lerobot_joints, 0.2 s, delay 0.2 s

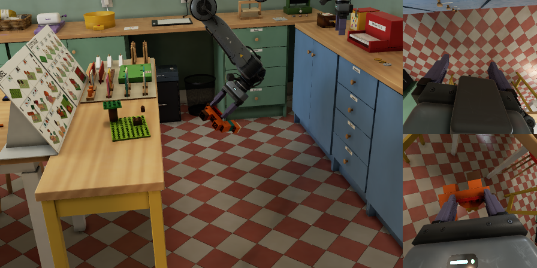R joints -25 11 -9 70 -53 -87 7, -26 -270 719, -68 -20 -70, -65 61 46, 63. L joints 12 -2 -10 88 3 -100 7, 495 171 946, 0 0 -100, 0 -100 0, 94. Torso joints 606. Base. Camera 155 -2036 1389, -13 91 -40, 99 13 -4
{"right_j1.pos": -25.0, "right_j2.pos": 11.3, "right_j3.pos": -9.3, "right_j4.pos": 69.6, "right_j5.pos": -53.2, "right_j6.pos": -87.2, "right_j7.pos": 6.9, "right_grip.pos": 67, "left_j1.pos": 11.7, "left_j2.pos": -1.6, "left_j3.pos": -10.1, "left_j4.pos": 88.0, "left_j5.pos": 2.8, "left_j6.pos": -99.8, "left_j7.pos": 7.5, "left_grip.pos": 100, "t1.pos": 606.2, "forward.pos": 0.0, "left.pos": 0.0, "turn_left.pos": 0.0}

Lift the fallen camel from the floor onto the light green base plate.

{"right_j1.pos": -25.2, "right_j2.pos": 9.3, "right_j3.pos": 1.5, "right_j4.pos": 71.4, "right_j5.pos": -67.2, "right_j6.pos": -94.7, "right_j7.pos": -4.7, "right_grip.pos": 53, "left_j1.pos": 11.7, "left_j2.pos": -1.6, "left_j3.pos": -10.1, "left_j4.pos": 88.0, "left_j5.pos": 2.8, "left_j6.pos": -99.8, "left_j7.pos": 7.5, "left_grip.pos": 100, "t1.pos": 606.2, "forward.pos": -0.1, "left.pos": 0.0, "turn_left.pos": 0.0}
